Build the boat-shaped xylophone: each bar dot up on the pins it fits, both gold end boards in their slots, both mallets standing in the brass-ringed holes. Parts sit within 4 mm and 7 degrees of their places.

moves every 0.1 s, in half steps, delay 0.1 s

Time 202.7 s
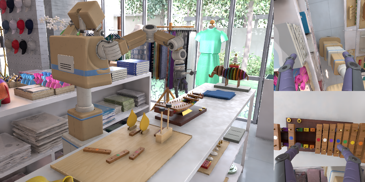C514 R569588581511599492437501422113t500435647i500564648e521499617 L425559722500600500572500431126t500575646i500426647e374485735

R421496419504498508500e517492470
R420498418504496508500t500497499e522494461
R420498418504496508500t500501500e525494451
R417498418504498508500t500501500e526494444
R418498420504498508500
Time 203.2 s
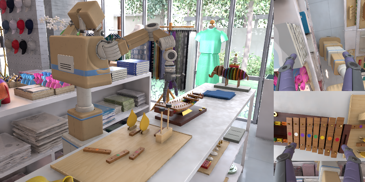C514 R548587560506600496439501421126t500427646i500572647e525496607 L425560722500600500572500431126t500575646i500426647e374485735

R418498420505496507500
R422498422503496505500
R420500421502496507500
R420502418504496508500
R423506421504498508500
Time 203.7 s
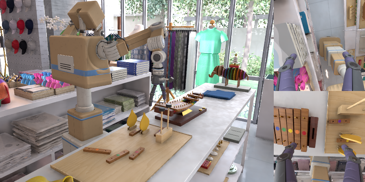C514 R527588539500600500441501419126t500427646i500572647e532496586 L425560722500600500572500431126t500575646i500426647e374485735

R420514421503498505500
R425534428503498505500
R433552434503496505500
R445564444501498506500
R458562460500498503500
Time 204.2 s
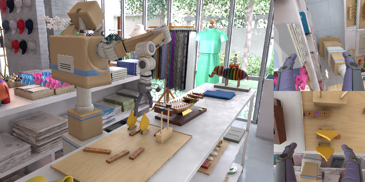C514 R508595520495600505443501418126t500427646i500572647e533502559 L425560722500600500572500431126t500575646i500426647e374485735

R474552476
R485540487499500502500
R494520495
R496504499
hold
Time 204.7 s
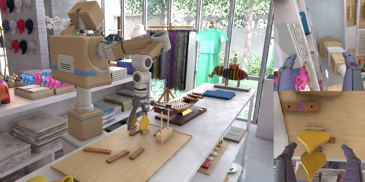C514 R502608513493600505444500417126t500427646i500572647e531510548 L425560722500600500572500431126t500575646i500426647e374485735

hold
R497510500
R496524499
R496532499
R497534500
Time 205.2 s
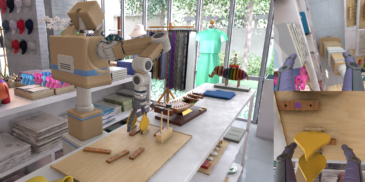C514 R502612513493600505444500417126t500427646i500572647e531511547 L425560722500600500572500431126t500575646i500426647e374485735

R497530500
R497520500
R497510500
hold
hold
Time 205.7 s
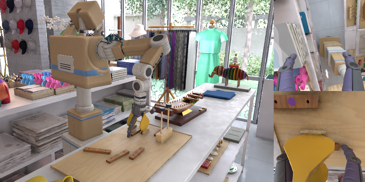C514 R502618513493600505444500417126t500427646i500572647e530513544 L425560722500600500572500431126t500575646i500426647e374485735

Rt500506500i500495500
hold
Ri500495500
Rt500504500i500495500
Rt500504500i500495500
Ri500494500
Rt500504500i500494500
Rt500504501i500494501
Rt500501501i500498501
Rt500504502i500490502
Rt500510502i500481502
Rt500515502i500475502
R497496500
R499480502t500516502i500475502
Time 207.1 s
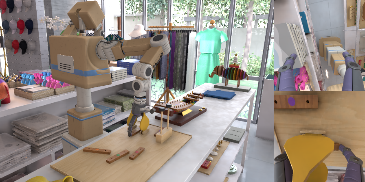C514 R502618513493600505444500417109t500436646i500562646e530513544 L425560722500600500572500431126t500575646i500426647e374485735

R501458506500498500500
R507432516500492500500
R514414527500488500500
R524404540501482498500
R532404552501478498500e507444589
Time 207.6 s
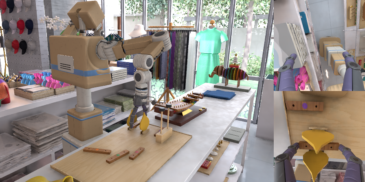C514 R503608516492600504447499415108t500436646i500561647e533508553 L425560722500600500572500431126t500575646i500426647e374485735

R540420564502472501500
R550438575502466501500
R555462581502464501500
R561482587502460501500
R565494588502460501500
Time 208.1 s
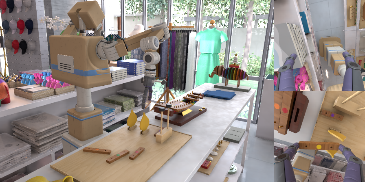C514 R516587534492600502472499404108t500436646i500561647e533497580 L426560722500600500572500431126t500575646i500426647e374485735

R565496582501460498500
R566496580501460498500
R568498577501460498500e472498568
R573500576501462498500e470484548
R575500572501462498500e476486532
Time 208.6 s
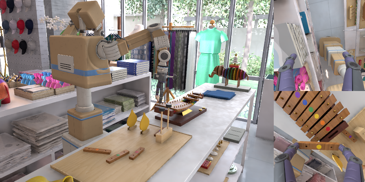C514 R534587556491600499509499400108t500436646i500561647e527497604 L425560722500600500572500431126t500575646i500426647e374485735

R576500571501460498500
R582500570501458498500
R583502566501460498500
R583502563501462498500
R586502563501460498500
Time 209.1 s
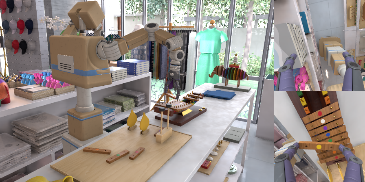C514 R556588574491600495544500410108t500436646i500561647e524497611 L425560722500600500572500431126t500575646i500426647e374485735

R588502560501460498500
R583506553501462498500
R574512546501468498500
R550520531503478497500
R527524514503488497500
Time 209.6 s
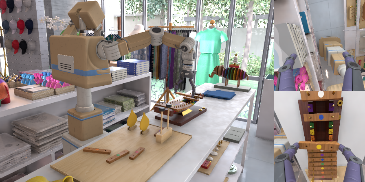C514 R578590590493599493572500430108t500436646i500561647e530504603 L425560722500600500572500431126t500575646i500426647e373485735

R510516503
hold
R496498499
hold
hold
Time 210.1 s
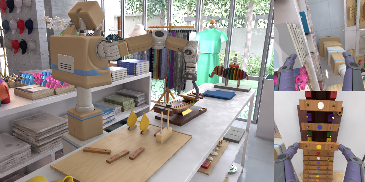C514 R582594592494600493575500434108t500436646i500561647e533508600 L425560722500600500572500431126t500575646i500426647e373485735

hold
R494496498
hold
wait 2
R496500499
R496502499499498502500
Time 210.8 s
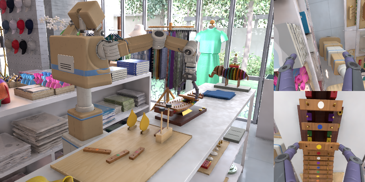C514 R582594592494600493575500434108t500436646i500561647e532508600 L425560722500600500572500431126t500575646i500426647e374485735

R496504499
R497504500
R496504499
R494504501
R494504501
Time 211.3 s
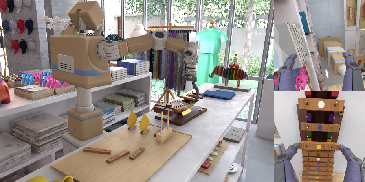C514 R582596592493600493576500435108t500436646i500561647e533509599 L426560722500600500572500431126t500575646i500426647e374485735

R496504499
R496504499
R496506499
R496506499
R496508499
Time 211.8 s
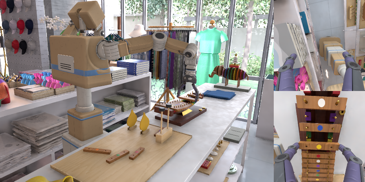C514 R582598592493600493576500435108t500436646i500561647e533511600 L426560722500600500572500431126t500575646i500426647e373485735

R496508499
R496508499
R496508499
R494506501
hold
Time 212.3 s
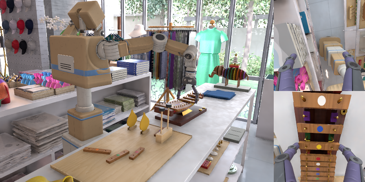C514 R582601592493600493576500435108t500436646i500561647e534513600 L426560722500600500572500431126t500575646i500426647e373485735

hold
hold
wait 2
R496496502
hold
hold
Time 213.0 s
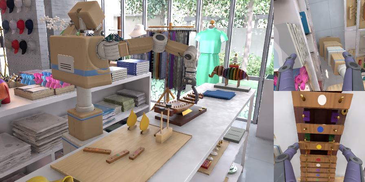C514 R582602592493600493576500435108t500436646i500561647e534513600 L426560722500600500572500431126t500575646i500426647e373485735

Rt500512502i500480502
R494498501t500504501i500492501
Rt500499500i500501500
R496494499t500497500i500503500
R496478499t500495500i500504500
R496460499t500492499i500508500
R493436496500502500500t500495500e491456498
R483422489500506500500i500504500
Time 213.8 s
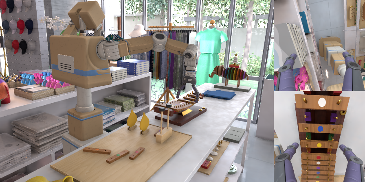C514 R582598592494600493576500435120t500430646i500567646e533511600 L426560722500600500572500431126t500575646i500426647e373485735

R466428469503516497500
R446448450505528494500t500501500
R436462439506534492500
R434472438506534492500
R434476435506536492500e480466509
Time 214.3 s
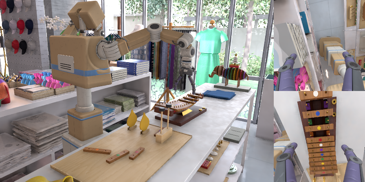C514 R573583583497600497563500422126t500429646i500572646e527497605 L425560722500600500572500431126t500575646i500426647e374485735

R436478437505536491500
R434478435505536491500
R433478437504534493500
R434478438502534491500
R436480439502536491500
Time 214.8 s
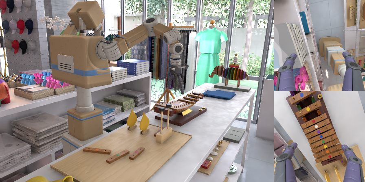C514 R556578567506600503535500406126t500429646i500572646e522489605 L425560722500600500572500431126t500575646i500426647e374485735

R441480443502532491500
R445482447501528493500e494476476
R458486460499522494500
R470490473500516497500
R486492486
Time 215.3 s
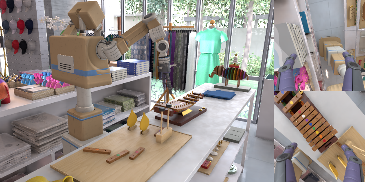C514 R543574554515599502510500401126t500429646i500572646e521483600 L425560722500600500572500431126t500575646i500426647e374485735

R494496495
hold
hold
hold
hold
R498496499
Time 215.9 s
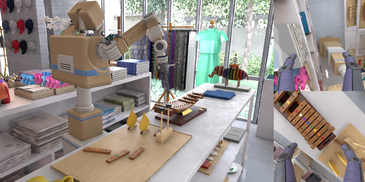C514 R541573551515599501505500400126t500429646i500572646e521482599 L425560722500600500572500431126t500575646i500426647e374485735

hold
R498498499
R498498499
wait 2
B496499500
B485496500
B469491500
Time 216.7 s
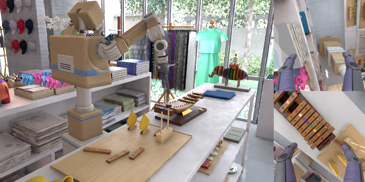C514 R541573551515599501505500400126t500429646i500572646e521482598 L425560722500600500572500431126t500575646i500426647e373485734

B457487500
B450485500
B452486500
B460489500
B474493499
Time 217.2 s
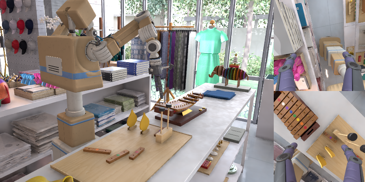C514 R529573528516599501505501400126t500429646i500572646e511482578 L413559699500600500572500431126t500575646i500426647e363485715

B487497499
B486498500
B474498500
B459497500
B449496500
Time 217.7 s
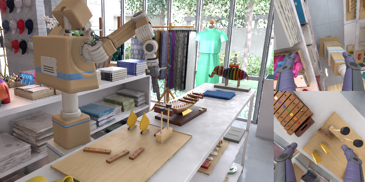C514 R526573523515599500505499400126t500429646i500572646e504482569 L410560694499600499572500431126t500575646i500426647e357485705

B449495500
B455496500
B469498500
hold
hold
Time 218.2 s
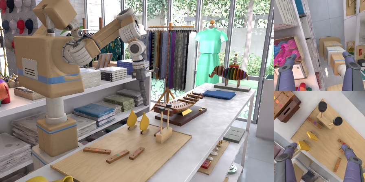C514 R508573502516599501505500400126t500429646i500572646e489482551 L393559673500600500572500431126t500575646i500426647e342485687

hold
hold
hold
hold
hold
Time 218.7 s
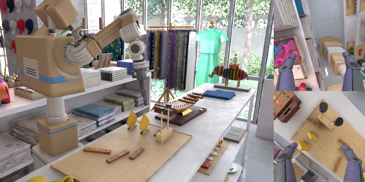C514 R509573503515599501505500400126t500429646i500572646e489482550 L393560674500600500572500431126t500575646i500426647e342485686

hold
hold
hold
hold
R494500482500506497500t500501500i500499500
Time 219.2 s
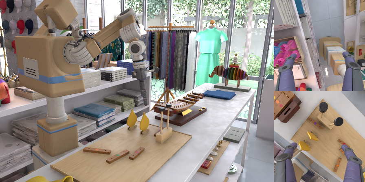C514 R509573503515599501505500400126t500429646i500572646e489482550 L393560674500600500572500431126t500575646i500426647e342485686

R492504465501512496500
R489510444501520493500
R486514429499528492500
R478522417498534490500
R473532413497536487500
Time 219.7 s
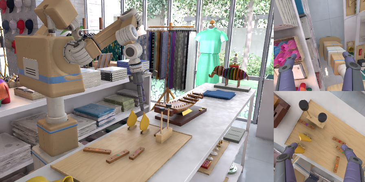C514 R508575492520598499491500400124t500430646i500570646e492483541 L393560674500600500572500430126t500575646i500426647e342485686

R466540415497536487500
R460544420495536488500
R452550424493536489500
R442556429493536489500
R437556435493536489500
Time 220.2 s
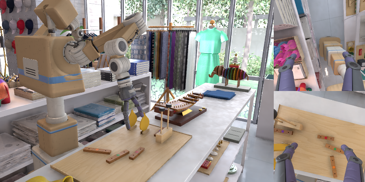C514 R497588468528595487457500410124t500430646i500570646e497490518 L393560674500600500572500430126t500575646i500426647e342485686

R433556440493536489500
R435558446492532491500
R445558457492526494500
R462548474495518496500
R477536487
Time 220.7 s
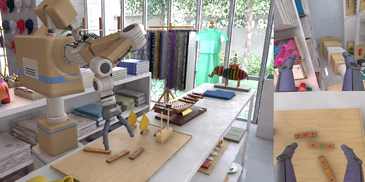C514 R484603455530592474435500424124t500430646i500570646e495503496 L393559674500600500572500431126t500575646i500426647e342485686

R491520495498504499500
R496504499
hold
hold
R497510500
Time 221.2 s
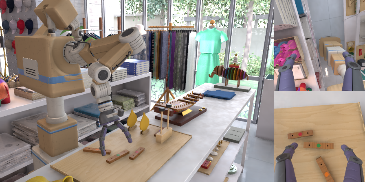C514 R481608453529591472431500427124t500430646i500570646e494507492 L393560674500600500572500431126t500575646i500426647e342485686

R497524503
R497534503
R497534503
R497530500
R497522500
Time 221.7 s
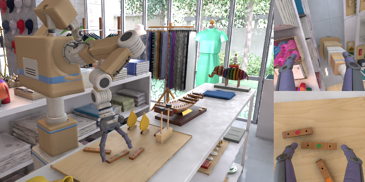C514 R481616454529591472432500427124t500430646i500570646e493510489 L393560674500600500572500430126t500575646i500426647e342485686

R497510500
hold
hold
Rt500505500i500494500
hold
Ri500494500
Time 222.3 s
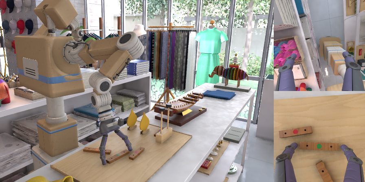C514 R481618454530591472432500427122t500430646i500569646e493512487 L393560674500600500572500431126t500575646i500426647e342485686

Rt500505501i500493501
Rt500505501i500492501
hold
Rt500505501i500493501
Rt500505501i500493501
Ri500493501
Rt500500501i500493501
Ri500493501
Ri500493501
Ri500493501
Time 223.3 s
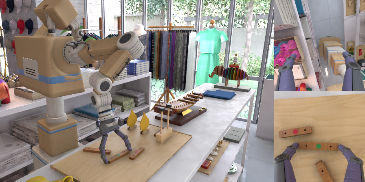C514 R481618454529591472432500427110t500433646i500560646e493512487 L393560674500600500572500430126t500575646i500426647e342485686

Rt500505500
Rt500511502i500485502
Rt500517502i500477501
R499498502t500517502i500475501
R499482502t500517502
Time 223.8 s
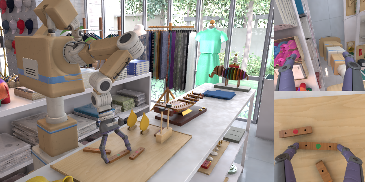C514 R481618454529591472432499427105t500436646i500557646e493512488 L393560674500600500572500431126t500575646i500426647e342485686

R502460501500498500500i500476500
R515434510500494500500i500475500
R531420523500488500500e512442554
R549416535500482500500
R562418544501478498500
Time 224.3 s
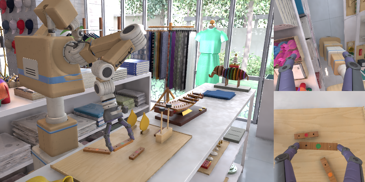C514 R486604457531591474436499423104t500436647i500557646e495503495 L393560674500600500572500431126t500575646i500426647e342485686

R567422550501476498500
R570422553500476500500
R565422554500476500500
R562424557500474500500
R563428562501472498500
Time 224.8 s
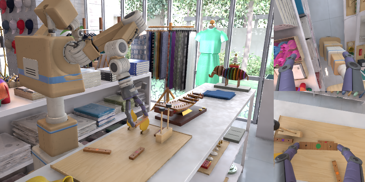C514 R505584471536591481454499411104t500436647i500557646e496488520 L394560674500600500572500430126t500575646i500426647e342485686

R563434568503472500500
R561450577502470501500
R562466588500468500500
R560474594501468498500e478494570
R555478597501468498500e475494562
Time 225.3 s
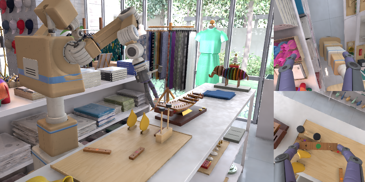C514 R522571491539592491480499402104t500436647i500557646e491481542 L393560674500600500572500430126t500575646i500426647e342485686

R546480592501470498500
R540482587501472498500
R529484565501478498500
R518488544500486500500
R509492520
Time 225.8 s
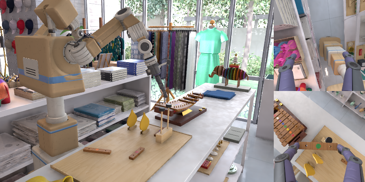C514 R533567513540592501503499400104t500436647i500557646e485481556 L393560674500600500572500430126t500575646i500426647e342485686

R501496506501498498500
hold
hold
R498496499
B506496500
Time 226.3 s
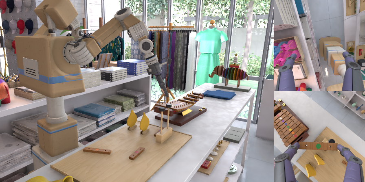C514 R534567515540591502505500400104t500436647i500557646e484481557 L393560674500600500572500430126t500575646i500426647e342485686

B515490500
B525484500
B532480500
B535478500
B533479501
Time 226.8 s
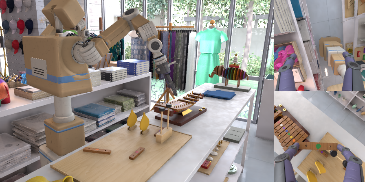C514 R547567518541591502505500400104t500436647i500557646e495481560 L406560677500600500572500431126t500575646i500426647e352485689

B528483501
B520488500
hold
hold
hold
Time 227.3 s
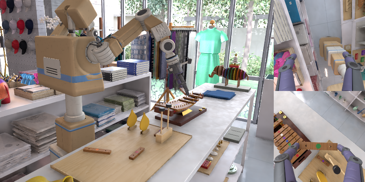C514 R559567521540592502505500400104t500436647i500557646e509480563 L418560680500600500572500431126t500575646i500426647e365485692

hold
hold
hold
hold
hold
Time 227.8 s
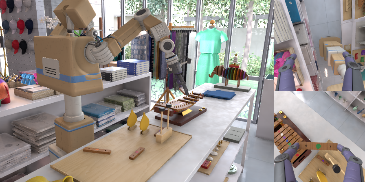C514 R559567521540591502505500400104t500436647i500557646e509481563 L418560680500600500572500431126t500575646i500426647e366485692

R500496516500494500500
R509496536500488500500
R522498562500482500500
R529500578500476500500
R531504591500472500500
